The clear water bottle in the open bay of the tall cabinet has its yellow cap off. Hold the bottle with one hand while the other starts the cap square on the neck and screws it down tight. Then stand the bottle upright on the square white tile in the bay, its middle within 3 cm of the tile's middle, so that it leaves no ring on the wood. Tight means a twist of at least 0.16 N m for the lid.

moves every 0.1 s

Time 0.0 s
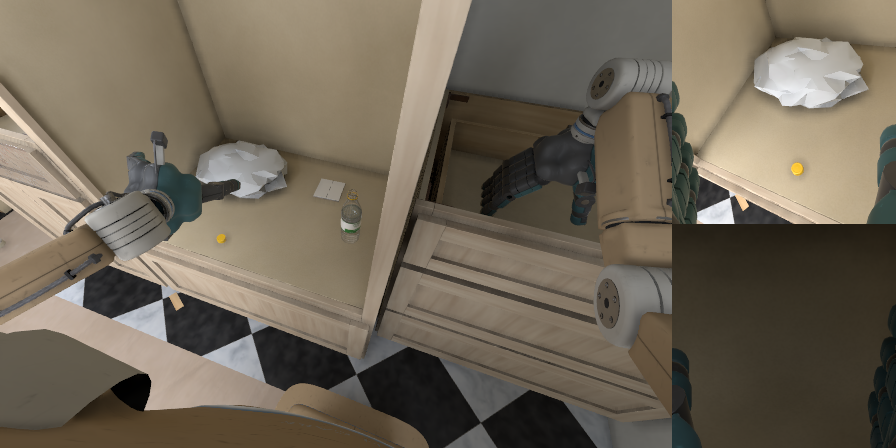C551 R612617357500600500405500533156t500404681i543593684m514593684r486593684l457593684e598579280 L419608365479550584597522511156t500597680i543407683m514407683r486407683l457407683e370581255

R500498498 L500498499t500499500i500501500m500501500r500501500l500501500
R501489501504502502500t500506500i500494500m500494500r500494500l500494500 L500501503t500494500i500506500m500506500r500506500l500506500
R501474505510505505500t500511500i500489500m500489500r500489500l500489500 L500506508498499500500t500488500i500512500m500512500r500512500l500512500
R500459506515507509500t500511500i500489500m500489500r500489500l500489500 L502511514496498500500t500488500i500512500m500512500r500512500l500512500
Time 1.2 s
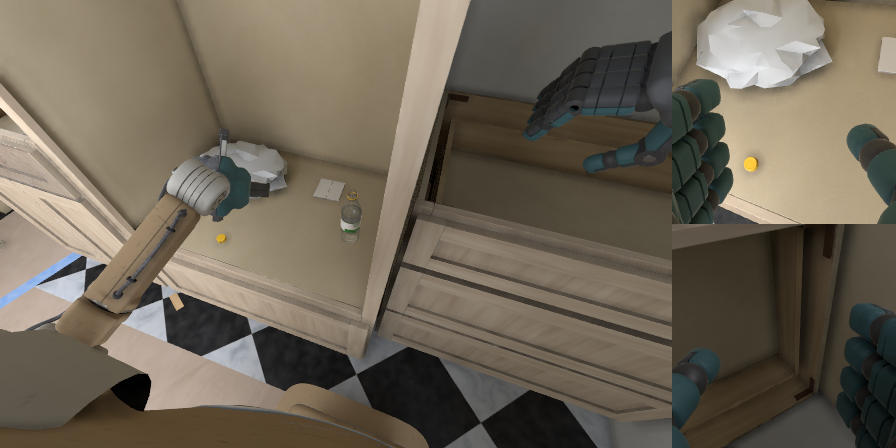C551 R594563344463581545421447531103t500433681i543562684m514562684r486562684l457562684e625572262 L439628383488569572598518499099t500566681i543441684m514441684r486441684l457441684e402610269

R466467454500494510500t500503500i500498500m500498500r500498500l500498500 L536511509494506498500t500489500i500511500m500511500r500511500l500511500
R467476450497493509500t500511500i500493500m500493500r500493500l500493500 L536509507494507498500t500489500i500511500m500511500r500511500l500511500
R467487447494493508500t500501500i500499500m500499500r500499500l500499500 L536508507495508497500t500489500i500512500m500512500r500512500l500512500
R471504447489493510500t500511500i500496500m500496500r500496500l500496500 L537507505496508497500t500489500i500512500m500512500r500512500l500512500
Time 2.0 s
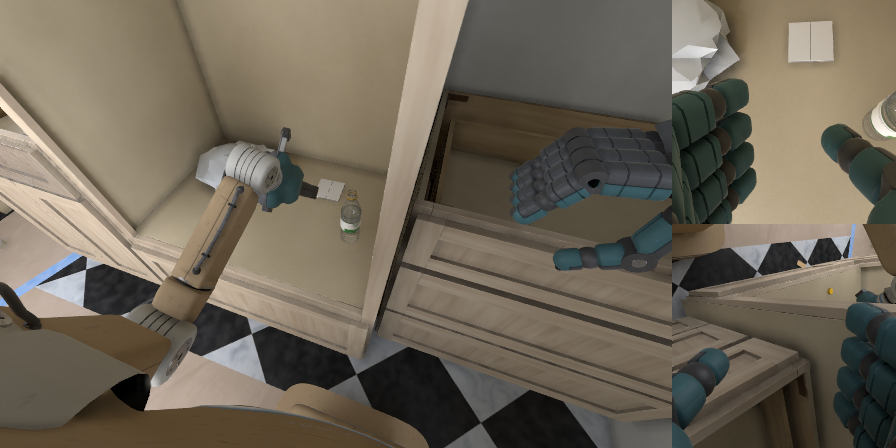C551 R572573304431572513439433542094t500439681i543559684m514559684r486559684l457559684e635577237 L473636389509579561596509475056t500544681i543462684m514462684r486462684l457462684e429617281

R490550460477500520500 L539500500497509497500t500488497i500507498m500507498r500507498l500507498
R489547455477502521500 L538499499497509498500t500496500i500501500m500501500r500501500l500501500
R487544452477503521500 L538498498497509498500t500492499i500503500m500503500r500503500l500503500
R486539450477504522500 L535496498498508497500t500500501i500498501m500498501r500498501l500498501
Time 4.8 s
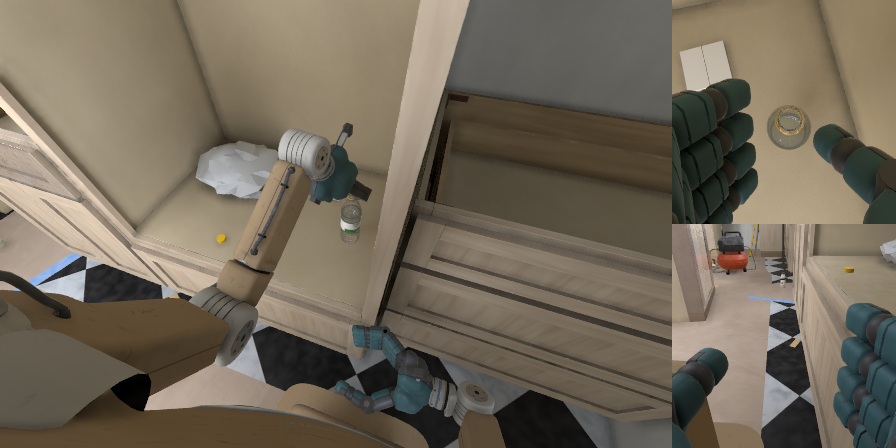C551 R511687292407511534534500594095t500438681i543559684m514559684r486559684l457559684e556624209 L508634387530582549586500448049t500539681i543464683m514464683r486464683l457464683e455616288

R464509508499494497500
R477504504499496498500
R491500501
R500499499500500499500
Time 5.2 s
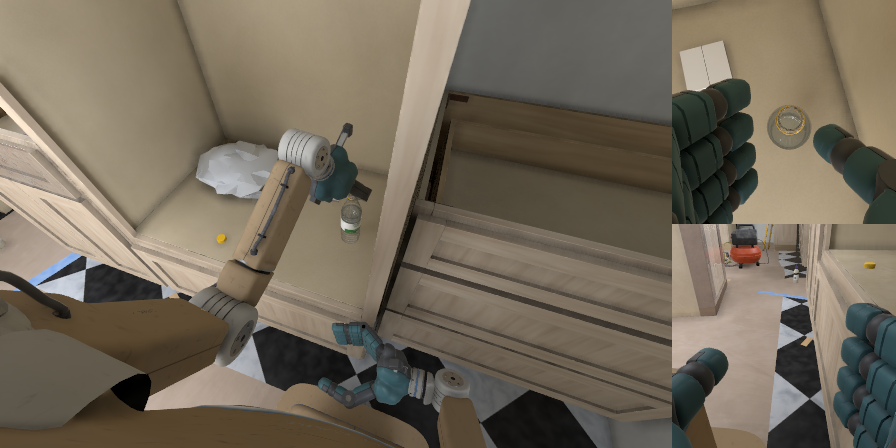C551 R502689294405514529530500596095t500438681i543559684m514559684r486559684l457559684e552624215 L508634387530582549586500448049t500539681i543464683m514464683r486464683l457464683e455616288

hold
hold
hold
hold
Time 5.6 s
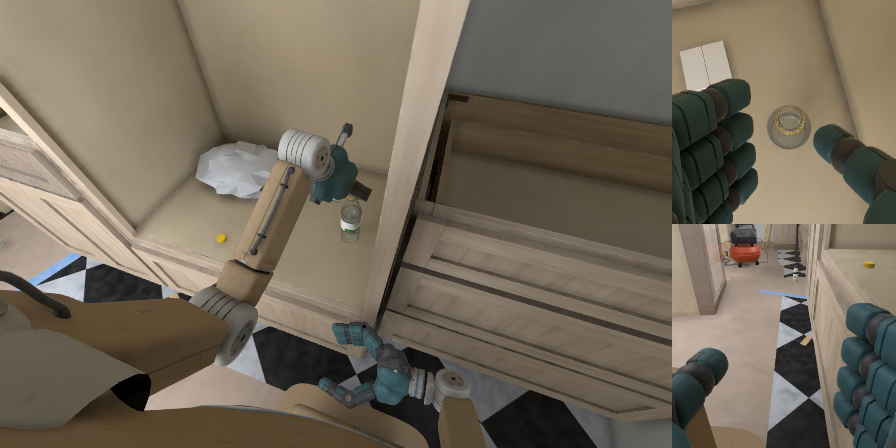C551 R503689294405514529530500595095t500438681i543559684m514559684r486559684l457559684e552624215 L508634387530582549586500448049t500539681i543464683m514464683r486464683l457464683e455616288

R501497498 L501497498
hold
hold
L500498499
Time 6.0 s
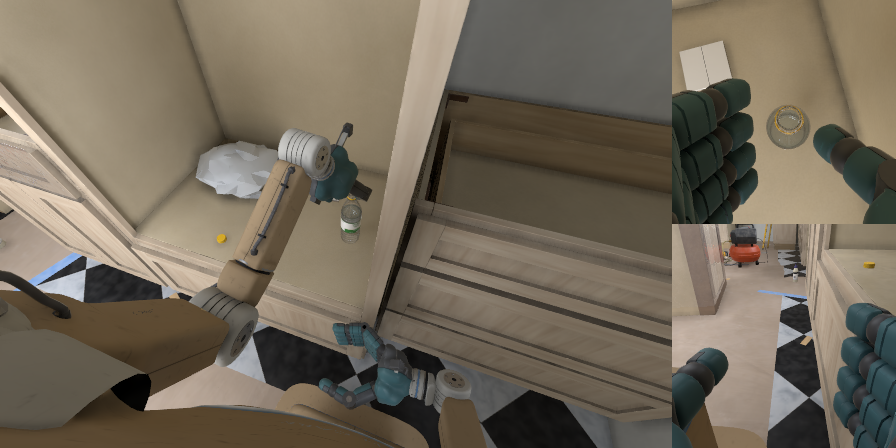C551 R503689294405514530530500595095t500438681i543559684m514559684r486559684l457559684e552624214 L508634387530582549586500448049t500539681i543464683m514464683r486464683l457464683e455616288

hold
L501500500t500498500i500503500m500503500r500503500l500503500
L505506502t500496499i500501500m500501500r500501500l500501500
L509512503501501500500t500488497i500504499m500504499r500504499l500504499
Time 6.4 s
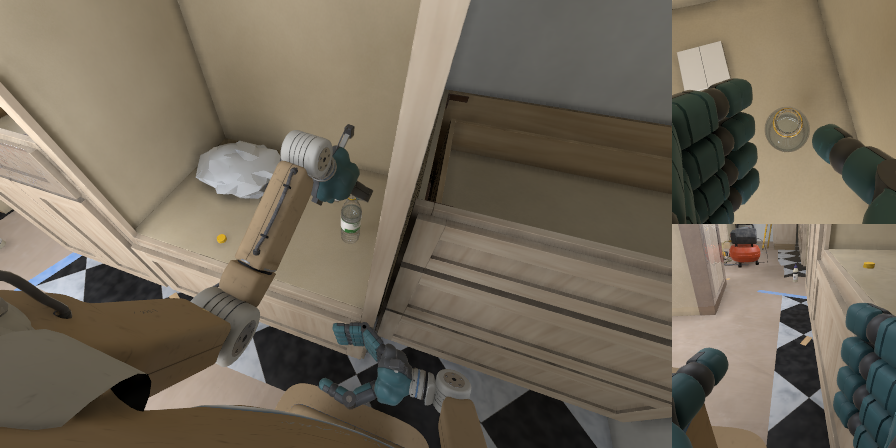C551 R503689294405514530530500595095t500438681i543559684m514559684r486559684l457559684e552624214 L510636388530582549585500448046t500537680i543465683m514465683r486465683l457465683e455616288

L509514505t500497499i500501500m500501500r500501500l500501500
L507513506t500491498i500504499m500504499r500504499l500504499
L506511506t500504502i500500501m500500501r500500501l500500501
L504509505
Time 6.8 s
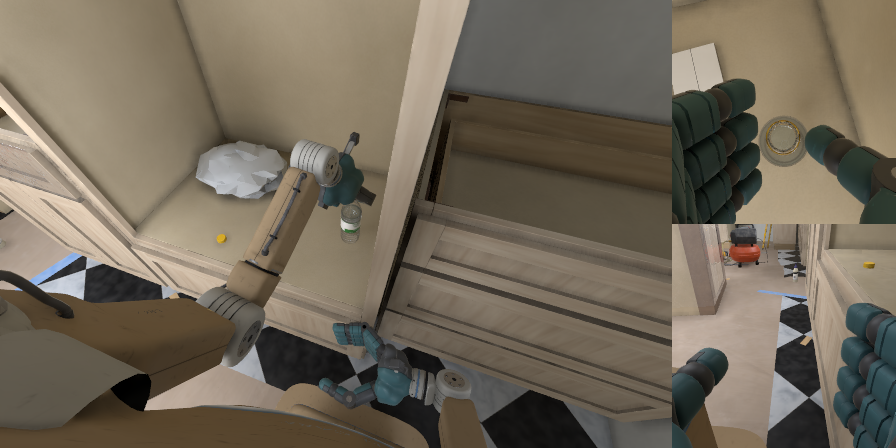C551 R503689294405514530530500595095t500438681i543559684m514559684r486559684l457559684e552624214 L513643391530582549585500447039t500532679i543467683m514467683r486467683l457467683e458615288

L502504503i500499501m500499501r500499501l500499501
Lt500503500
hold
hold
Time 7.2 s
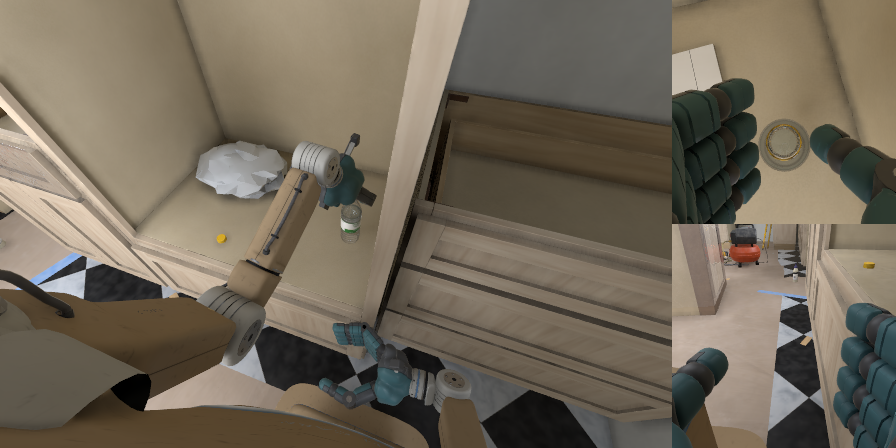C551 R503689294405514530530500595095t500438681i543559684m514559684r486559684l457559684e552624214 L513643392530582549585500447044t500536680i543466684m514466684r486466684l457466684e458615288

Lt500496500i500504500m500504500r500504500l500504500
Lt500490500i500510500m500510500r500510500l500510500
Lt500488500i500513500m500513500r500513500l500513500
Lt500488500i500513500m500513500r500513500l500513500
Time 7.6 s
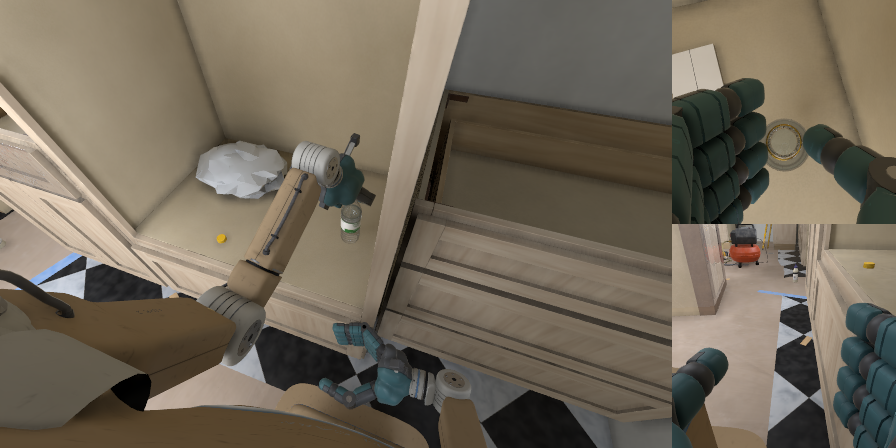C551 R503689294405514530530500595095t500438681i543559684m514559684r486559684l457559684e552624214 L513643392530582549585500447026t500528680i543476684m514476684r486476684l457476684e458615288

Lt500488500i500512500m500512500r500512500l500512500
Lt500490500i500506500m500506500r500506500l500506500
Lt500499499i500501499m500501499r500501499l500501499
Lt500488495i500504498m500504498r500504498l500504498
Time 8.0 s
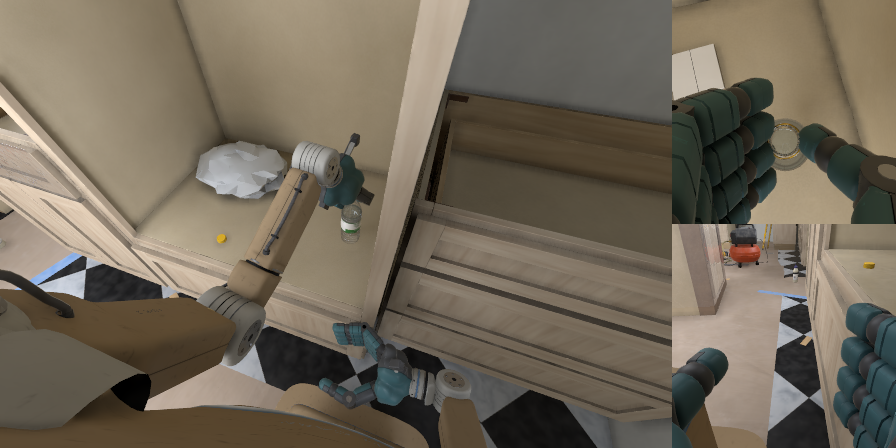C551 R503689294405514530530500595095t500438681i543559684m514559684r486559684l457559684e552624215 L513643392530582549585500447019t500526681i543481684m514481684r486481684l457481684e458615288

Lt500479490i500509496m500509496r500509496l500509496
Lt500473487i500512495m500512495r500512495l500512495
Lt500475488
Lt500475489m500512496r500512496
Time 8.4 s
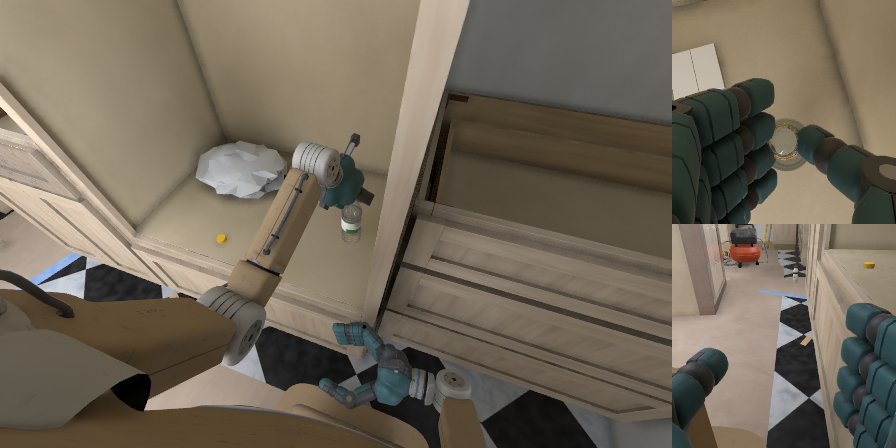C551 R503689294405514530530500595095t500438681i543559684m514559684r486559684l457559684e552624214 L513644392530582549585501447015t500523680i543482683m514482683r486482683l457482683e458615288

hold
hold
L499486497500501499500
L497475493500503499500
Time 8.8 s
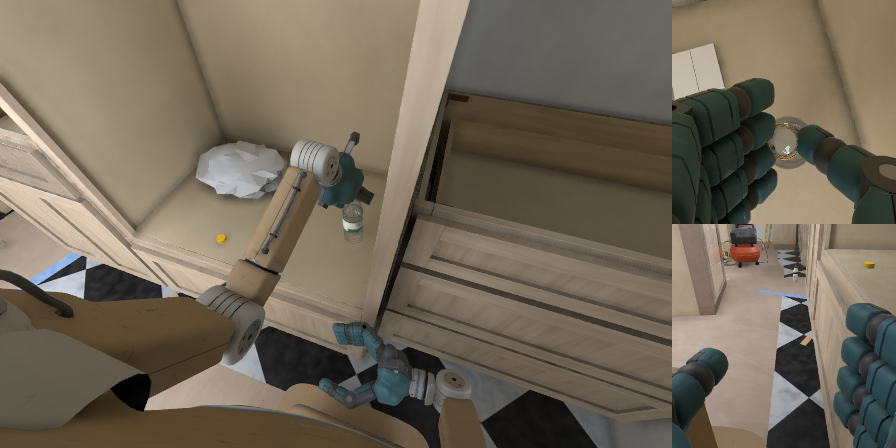C551 R503689294405514530530500595095t500438681i543559684m514559684r486559684l457559684e552624214 L512640391531582549585500447015t500523680i543482683m514482683r486482683l457482683e457615288

L492475482501509499500
L485484470500514500500
L481492464500517500500
L481495464500518500500
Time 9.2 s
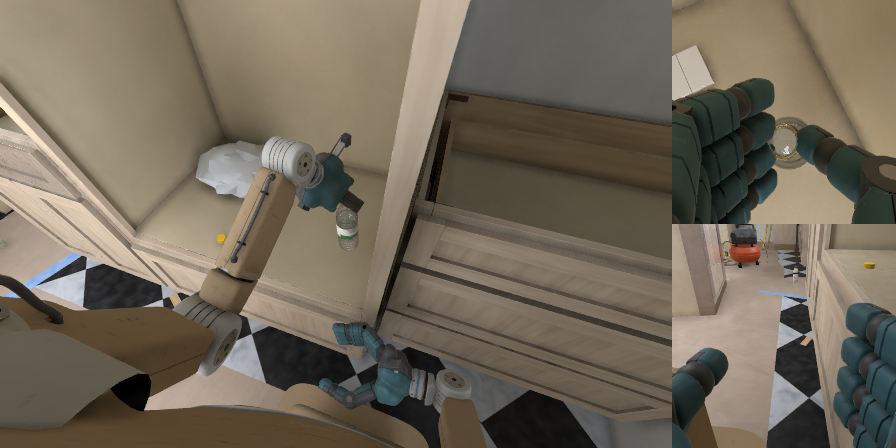C551 R503689294405514530530500595095t500438681i543559684m514559684r486559684l457559684e552624214 L506635378540582542572501430015t500523679i543482683m514482683r486482683l457482683e448617285

L481498464500518500500
L482498464500519500500
L482498463500519500500
L482498463499518500500
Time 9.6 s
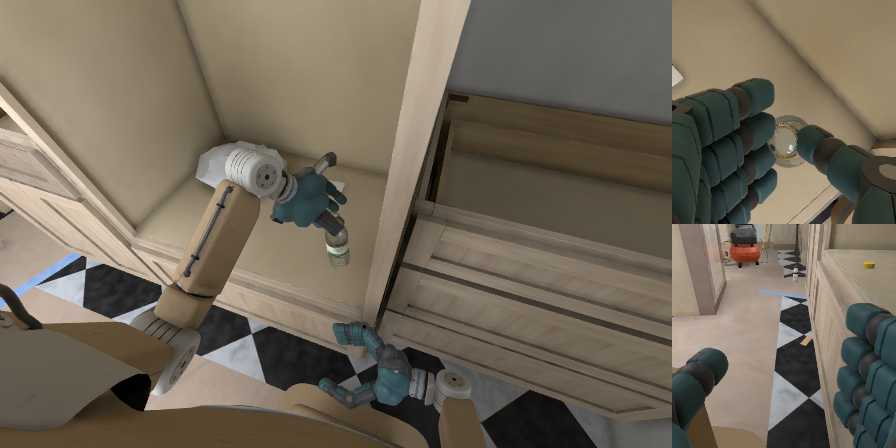C551 R503689294405514530530500595095t500438681i543559684m514559684r486559684l457559684e552624214 L498635363549582530550501413015t500523679i543482683m514482683r486482683l457482683e432618278

L482498463499518500500
L483498464500518499500
L483498464500519499500
L482498464499519500500
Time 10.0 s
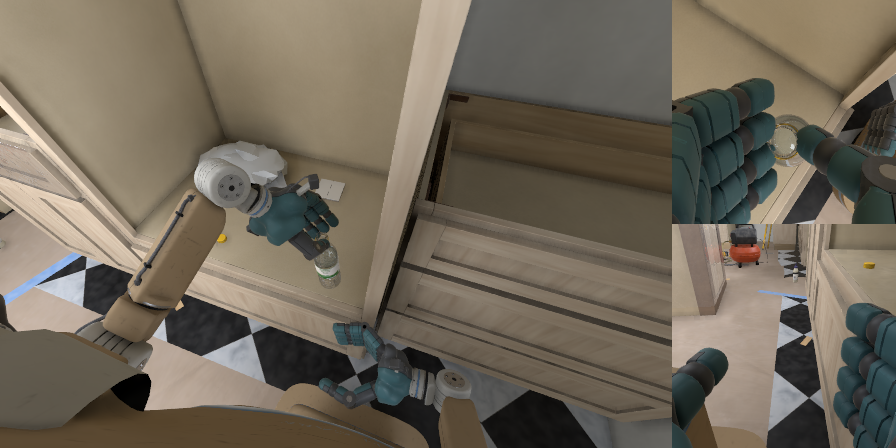C551 R503689294405514529530500595095t500438681i543559684m514559684r486559684l457559684e552624215 L491635347556581516525501403015t500523679i543482683m514482683r486482683l457482683e415615273

L482498464499518500500
L483499463499518500500
L484502462499518500500
L486506461500518500500
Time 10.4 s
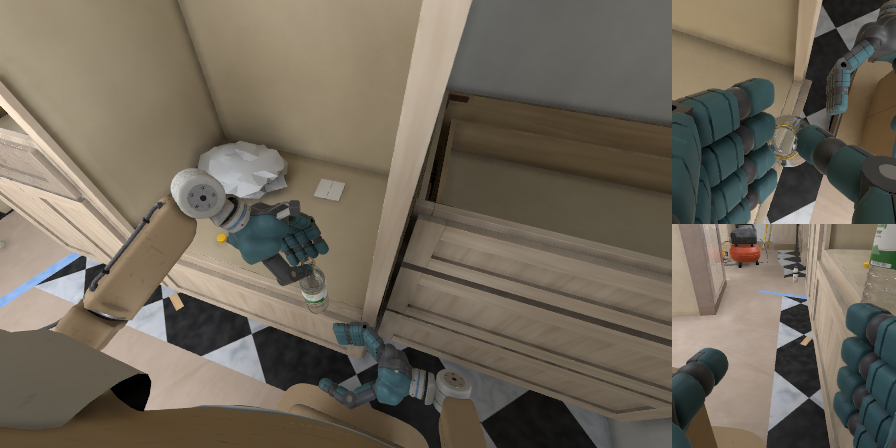C551 R503689294405514529530500595095t500438681i543559684m514559684r486559684l457559684e552624215 L484637331558582500498501400015t500523679i543482683m514482683r486482683l457482683e402610268

L490512461500516500500
L493517463499514500500
L497520466499512500500
L500521469500510500500
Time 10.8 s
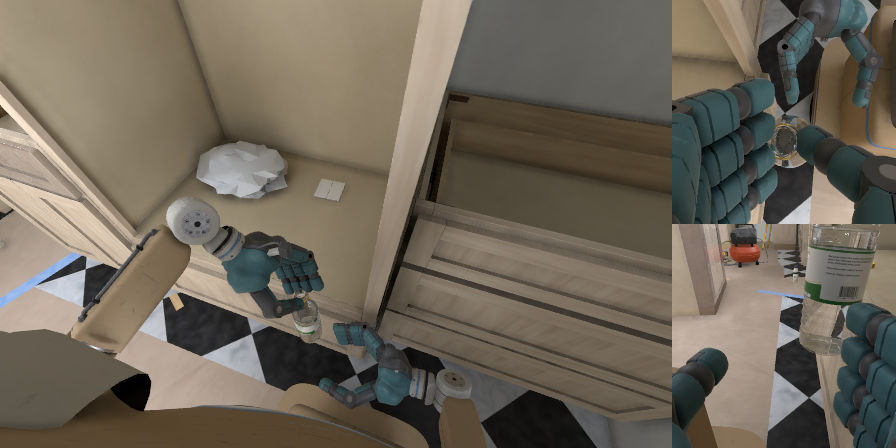C551 R503689294405514530530500595095t500438681i543559684m514559684r486559684l457559684e552624215 L482646315557582488478501402015t500523679i543482683m514482683r486482683l457482683e402612256

L502522471500508500500
L502522472499507500500
L501520475499507500500
L501515481500506500500
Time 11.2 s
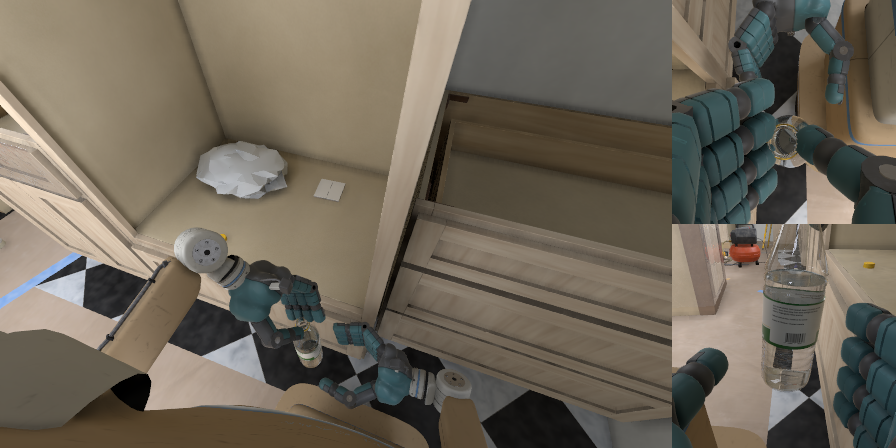C551 R503689294405514530530500595095t500438681i543559684m514559684r486559684l457559684e552624215 L482656304555581482467501405015t500523679i543482683m514482683r486482683l457482683e410616243

L501507489
hold
L500497499
hold
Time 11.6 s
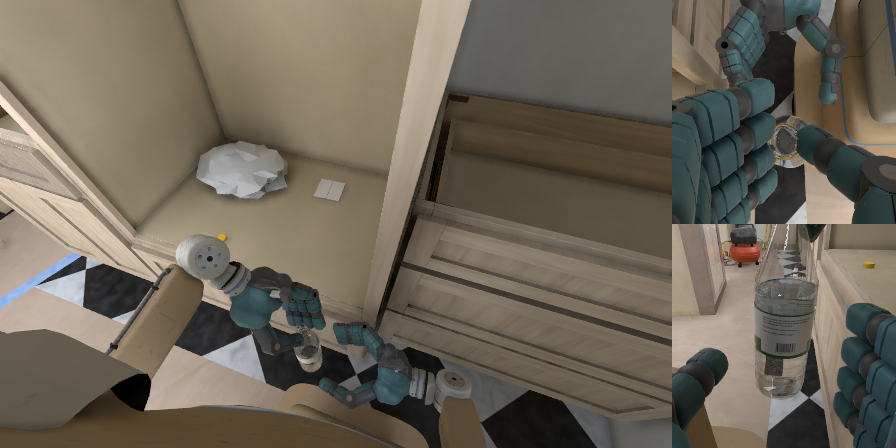C551 R503689294405514530530500595095t500438681i543559684m514559684r486559684l457559684e552624215 L482657302555581481466501406015t500523679i543482683m514482683r486482683l457482683e412617240

L502497499
L510497496501500500500
L519498492502500500500
L524498489503500500500
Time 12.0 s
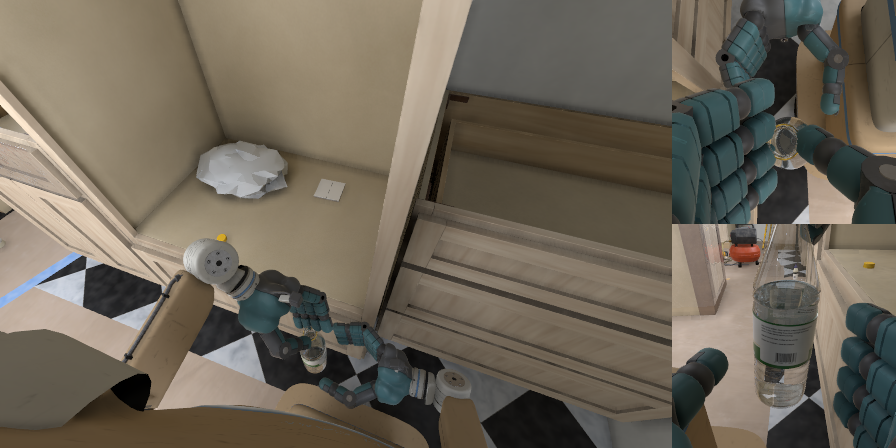C551 R503689294405514530530500595095t500438681i543559684m514559684r486559684l457559684e552624215 L488657300555582483466503406015t500523679i543482683m514482683r486482683l457482683e420619237

L525498489503500500500
L523498490502500499500
L520498491502500499500
L511498494
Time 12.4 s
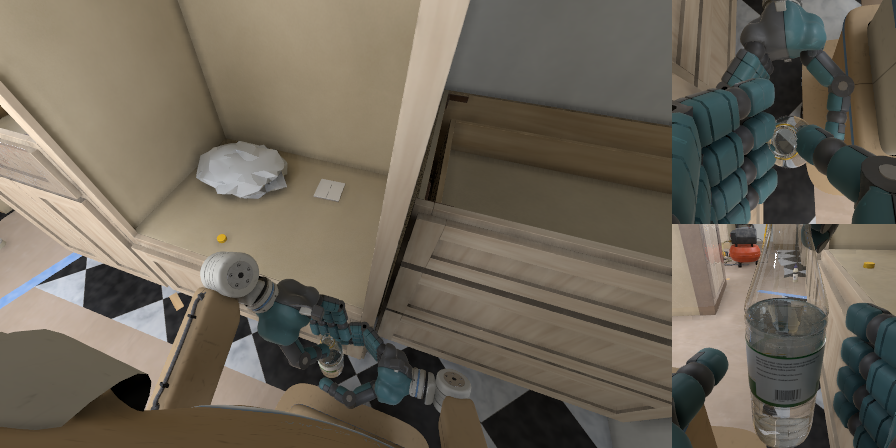C551 R503689294405514530530500595095t500438681i543559684m514559684r486559684l457559684e552624215 L497658296556582486466507406015t500523679i543482683m514482683r486482683l457482683e438622228

L504497498
hold
hold
R501498499500500499500t500502500i500497500m500497500r500497500l500497500
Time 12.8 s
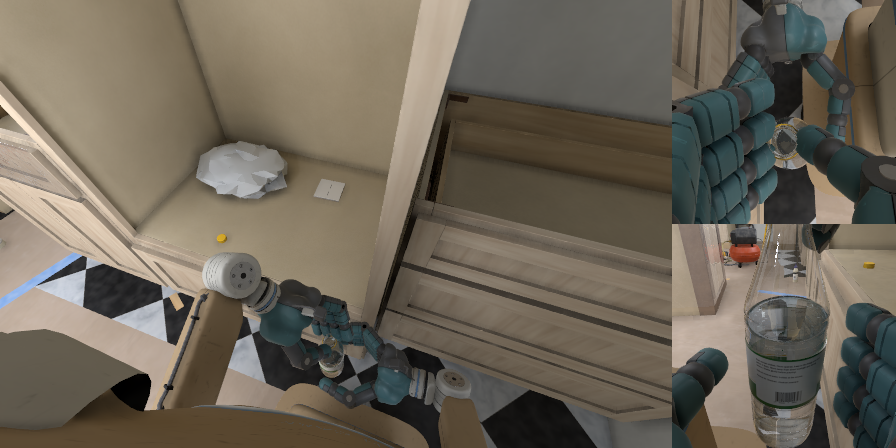C551 R503689294405514530530500595095t500438681i543559684m514559684r486559684l457559684e552624215 L497658296556582485466507406015t500523679i543482683m514482683r486482684l457482683e441622227

R502498499499500498500t500507500i500492500m500492500r500492500l500492500
R501498499499500498500t500511500i500488500m500488500r500488500l500488500
R501498499499500498500t500511500i500488500m500488500r500488500l500488500
R501498499t500511500i500488500m500488500r500488500l500488500
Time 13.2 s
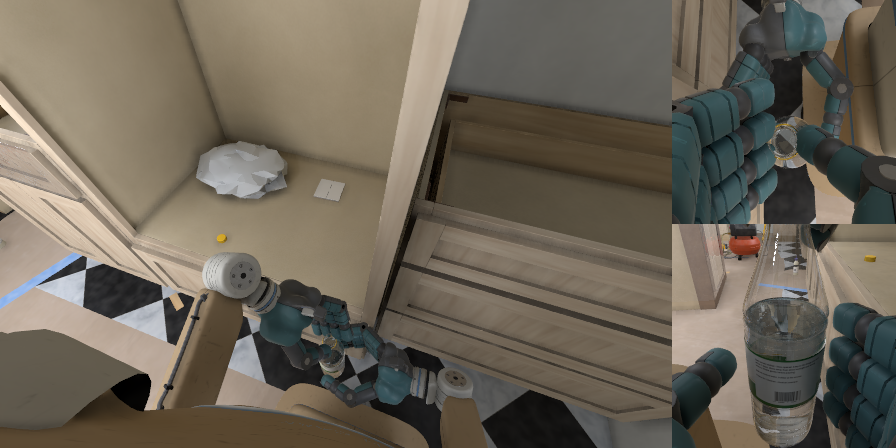C551 R504689294406518529530501595075t500447681i543547684m514547684r486547684l457547684e551624214 L497658296556582485466507406015t500523679i543482683m514482683r486482683l457482683e441622228

R501498498499500499500t500511500i500488500m500488500r500488500l500488500
Rt500512500i500488500m500488500r500488500l500488500
R500498499t500512500i500501500m500488500r500488500l500488500
Rt500500499m500497500r500487500l500487500 Lt500477490i500512496m500513495r500513495
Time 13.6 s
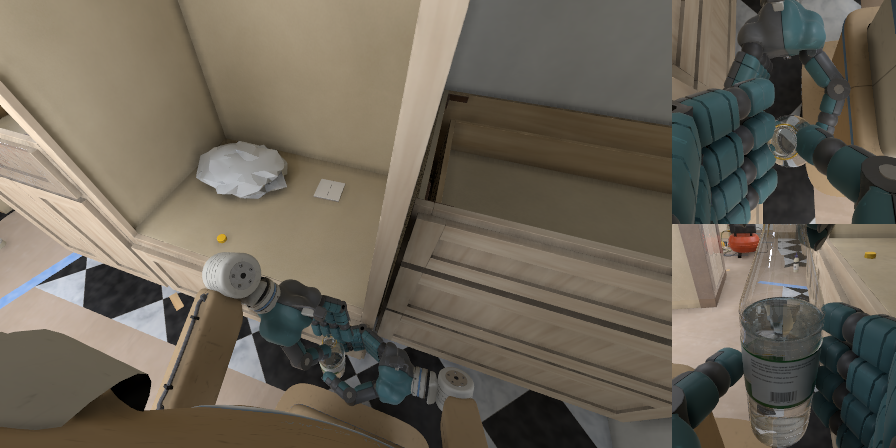C551 R504688294406519529530502595059t500454681i543538684m514538684r486538684l457538684e551624213 L497657296556582485466506406014t500522679i543482683m514482683r486482683l457482683e441622228

Rt500505499i500498499m500498499r500498499l500498499
Rt500514497i500495498m500495498r500494498l500494498
Rt500523495i500492498m500492498r500491498l500491498
Rt500524494i500490498m500490498r500490498l500490498
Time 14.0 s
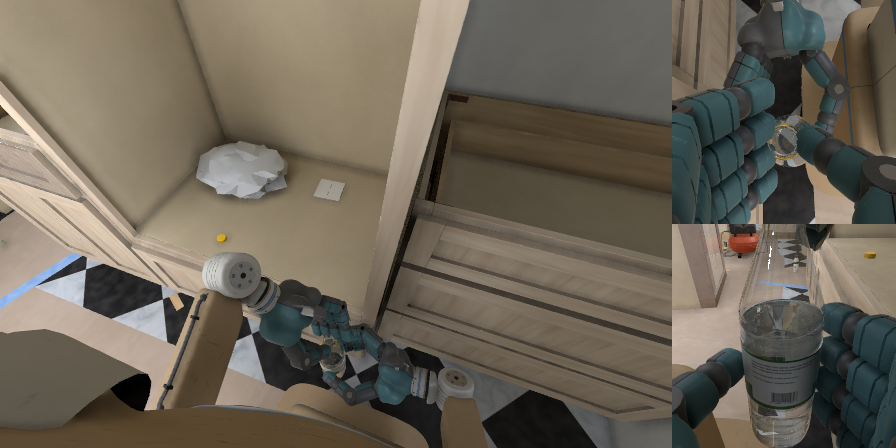C551 R504688294406519529530502595057t500455680i543538684m514538684r486538684l457538684e551624213 L497657296556582485466506406014t500523679i543482683m514482683r486482683l457482683e441622228

Rr500489498
Ri500489498m500489498
hold
Rl500489498
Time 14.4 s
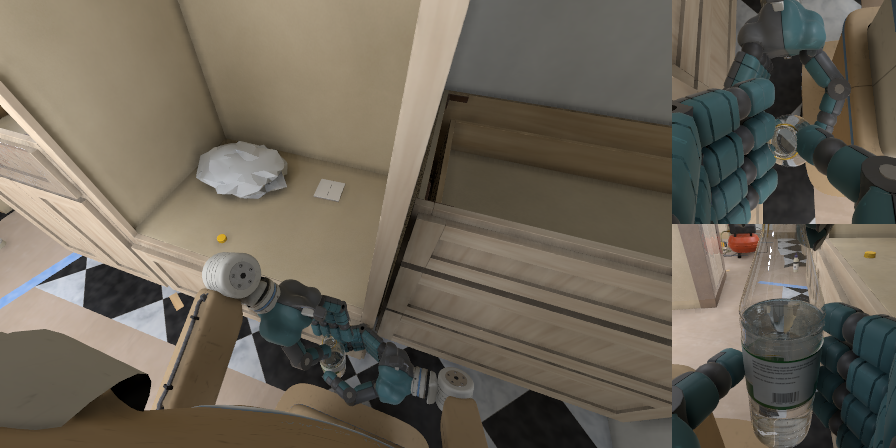C551 R504688294406519529530502595057t500456680i543538684m514538684r486538684l457538684e551624213 L497657296556582485466506406014t500523679i543482683m514482683r486482683l457482683e441622227

hold
hold
L500499500t500488496i500506498m500506498r500506498l500506498
Lt500501500i500501500m500501500r500501500l500501500
